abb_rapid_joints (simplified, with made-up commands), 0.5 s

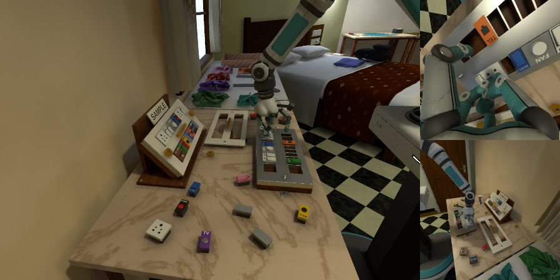R joints 29 33 111 -7 46 -23, 446 -237 858, -20 0 -98, 98 1 -20, 47, tips 0 -60 147, -20 7 91, 10 13 148, -11 14 148, 14 4 117. Torso joints 668. Base. Camera 541 583 1294, 17 -84 -51, -99 -17 -5
MoveAbsJ [28.6,33.3,110.8,-7.4,46.4,-23.3], v10, fine, tool0;
g_MoveTo 46.7;
Set_thumb [0.0,-60.2,146.5];
Set_index [-20.0,7.3,90.6];
Set_middle [10.0,12.9,148.3];
Set_ring [-10.6,13.9,147.9];
Set_little [14.3,4.1,117.2];
Set_torso [668.4];
Set_base [0.0,0.0,0.0];

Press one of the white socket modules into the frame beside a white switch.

MoveAbsJ [28.3,33.7,109.8,-7.2,46.9,-23.2], v20, fine, tool0;
g_MoveTo 47.7;
Set_thumb [0.0,-58.8,146.5];
Set_index [-19.6,6.7,92.8];
Set_middle [10.5,13.8,148.7];
Set_ring [-10.4,14.5,148.1];
Set_little [16.9,6.0,113.5];
Set_base [0.2,0.0,0.0];
